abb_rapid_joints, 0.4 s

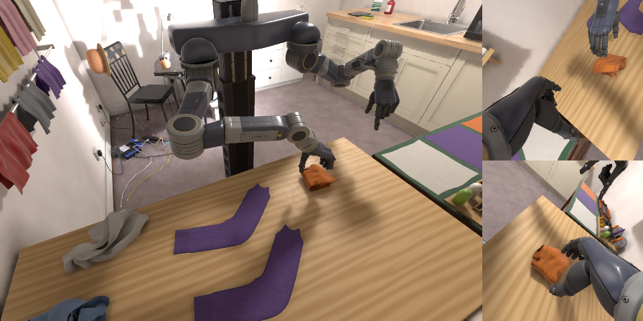R joints 23 83 -95 95 93 -50 -19, 411 65 880, 0 0 -100, 6 100 0, 75, tips 15 2 124, 21 92 125, 4 92 125, -13 92 122, -27 92 108. L joints 90 65 -59 114 87 -91 -15, 385 339 984, 0 0 -100, -85 52 0, 70, tips 15 12 123, 15 -103 125, 6 -43 74, -10 -40 66, -22 -39 60. Torso joints 524. Base. Camera 839 -408 1449, -68 30 -67, 43 90 -3
T_ROB_R: MoveAbsJ [22.8,82.7,-95.0,94.9,93.1,-49.8,-18.5], vmax, fine, tool0;
T_ROB_R: g_MoveTo 74.5;
T_ROB_R: Set_thumb [14.5,2.1,124.2];
T_ROB_R: Set_index [21.0,91.7,125.4];
T_ROB_R: Set_middle [3.9,91.6,125.2];
T_ROB_R: Set_ring [-12.9,92.4,121.9];
T_ROB_R: Set_little [-27.2,92.0,108.2];
T_ROB_L: MoveAbsJ [89.5,65.1,-58.8,113.7,87.1,-91.1,-15.5], vmax, fine, tool0;
T_ROB_L: g_MoveTo 70.3;
T_ROB_L: Set_thumb [14.6,12.4,122.9];
T_ROB_L: Set_index [15.3,-102.7,124.7];
T_ROB_L: Set_middle [6.1,-43.3,74.2];
T_ROB_L: Set_ring [-10.1,-39.9,65.9];
T_ROB_L: Set_little [-21.6,-39.3,59.7];
Set_torso [524.0];
Set_base [0.0,0.0,0.0];

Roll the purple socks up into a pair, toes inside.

T_ROB_R: MoveAbsJ [22.2,82.9,-95.0,94.6,93.0,-49.8,-18.1], vmax, fine, tool0;
T_ROB_R: g_MoveTo 74.6;
T_ROB_R: Set_thumb [14.6,2.1,124.2];
T_ROB_R: Set_index [21.0,91.4,125.4];
T_ROB_R: Set_middle [3.9,91.4,125.3];
T_ROB_R: Set_ring [-12.9,91.9,121.5];
T_ROB_R: Set_little [-27.4,93.7,108.4];
T_ROB_L: MoveAbsJ [89.9,64.9,-58.8,113.1,87.2,-91.2,-16.3], vmax, fine, tool0;
T_ROB_L: g_MoveTo 70.2;
T_ROB_L: Set_thumb [14.6,12.4,123.1];
T_ROB_L: Set_index [15.1,-105.6,123.8];
T_ROB_L: Set_middle [6.1,-43.3,74.1];
T_ROB_L: Set_ring [-10.2,-40.0,66.4];
T_ROB_L: Set_little [-21.2,-39.2,60.2];
Set_base [3.5,-107.1,-0.8];
